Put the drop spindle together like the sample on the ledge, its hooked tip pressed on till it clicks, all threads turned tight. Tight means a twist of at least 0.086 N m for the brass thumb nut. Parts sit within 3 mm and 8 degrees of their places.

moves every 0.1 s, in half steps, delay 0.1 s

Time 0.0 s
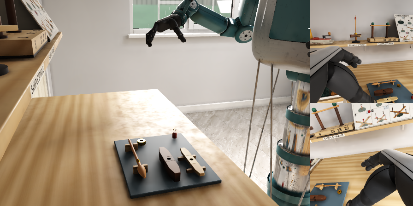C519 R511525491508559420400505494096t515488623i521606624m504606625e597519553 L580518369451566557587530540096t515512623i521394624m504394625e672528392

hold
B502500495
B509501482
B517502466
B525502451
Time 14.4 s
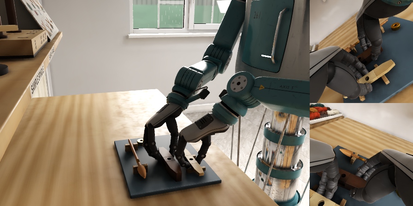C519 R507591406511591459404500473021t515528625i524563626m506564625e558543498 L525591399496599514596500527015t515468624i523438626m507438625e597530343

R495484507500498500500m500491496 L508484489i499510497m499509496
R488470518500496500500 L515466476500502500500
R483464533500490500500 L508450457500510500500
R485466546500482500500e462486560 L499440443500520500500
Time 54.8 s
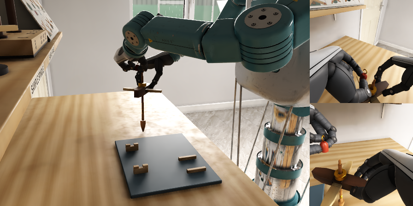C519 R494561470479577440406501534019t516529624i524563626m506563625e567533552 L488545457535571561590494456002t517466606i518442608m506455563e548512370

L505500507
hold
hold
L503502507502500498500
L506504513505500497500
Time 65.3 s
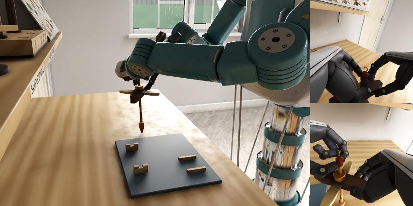C519 R491559462483585450406501534019t515529624i523563626m506563625e558536540 L488551453532558575592501460002t520467607i519444608m507455563e555520368

hold
hold
L502504500t499480488i504518487e497496495
L502498502t499485492i503514492e497494495
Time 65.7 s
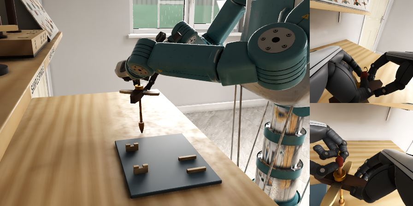C519 R491559462483585450406501534019t515529624i523563626m506563625e558536540 L488551453532558575592501460002t520467607i518444608m507455563e555520368

L500498502500500500500t500495498i501505498e498496498
Lt501501500i500500499
Lt501502500i500499500
Lt501502500i500498500
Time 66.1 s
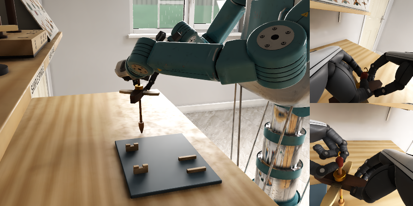C519 R491559463483585450406501534019t515529624i523563626m506563625e558536540 L488551453532558575592501460003t519467607i518443608m507455563e554519368

Lt501503500i500498500
Lt500506501i499493499m500501502
Lt498506499i499492499m500501506
Lt498502499i499494499m500502507
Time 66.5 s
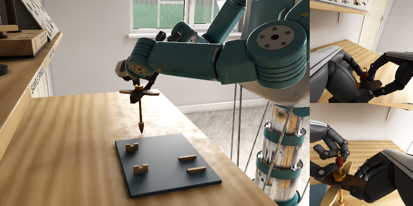C519 R491559462483585450406501534019t515529624i523563626m506563625e558536540 L488551453532558575592501460010t520472607i518438608m507456564e554519368

Lt499498499i500498500m500501507
Lt499498500m500500505
L500496500493502505500m500499504
L500494500484504509500
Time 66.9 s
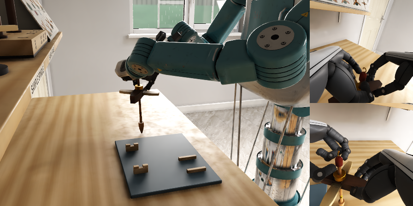C519 R491559462483585450406501534019t515529624i523563626m506563625e558536540 L488551453532559574592501460011t518472606i518434608m507457572e554518367

L502492500475504512500
R500500500500498502500 L502492500471504515500
R500500500498498502500 L502490500466506516500
R502500502 L502490502466506516500
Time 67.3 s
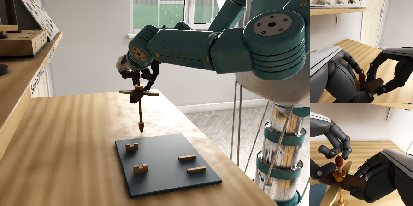C519 R491559462483585450406500533019t515529624i523563626m506563625e558536541 L488550453528574561590502457012t517472606i518434608m507456574e550512365

R502500502 L502490502466506516500
R502502500498498502500 L502490502466506516500
L502490500466506518500
R500500502498498500500 L502490500466506518500
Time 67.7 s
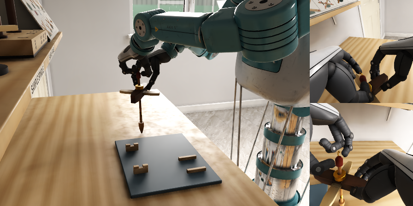C519 R492559462483584449405500532019t515529624i523563626m506563625e559536542 L488548452520590539588501452012t517472606i518434608m507456574e546504366

L504492503466506516500
R500500500498500502500 L504492503469504514500
R500500500498500502500 L502492502475504512500
L500494502484502507500
